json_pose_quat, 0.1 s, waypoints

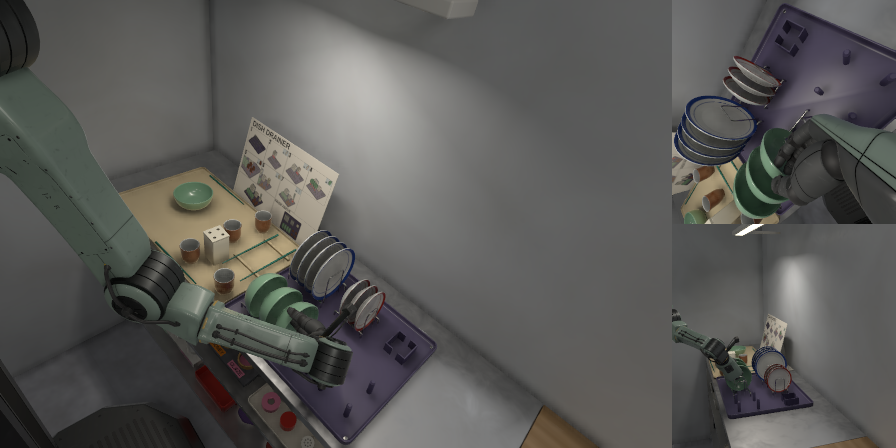R 481 -194 940, 7 97 -23, 44 -24 -87, 12, tips 20 41 149, 30 72 150, 8 72 150, -14 50 74. Base. Camera 60 -622 1729, 59 51 -63, 74 -65 16
{"arm": {"position": [0.481, -0.194, 0.940], "rotation": [0.598, -0.768, -0.154, -0.168], "gripper": 0.012, "thumb": [0.020, 0.041, 0.149], "index": [0.030, 0.072, 0.150], "middle": [0.008, 0.072, 0.150], "ring": [-0.014, 0.050, 0.074]}, "base": [0.000, 0.000, 0.000]}

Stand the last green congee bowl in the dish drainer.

{"arm": {"position": [0.480, -0.203, 0.944], "rotation": [0.561, -0.796, -0.144, -0.177], "gripper": 0.015, "thumb": [0.020, 0.040, 0.149], "index": [0.031, 0.073, 0.150], "ring": [-0.013, 0.049, 0.079]}, "base": [0.000, 0.000, 0.001]}
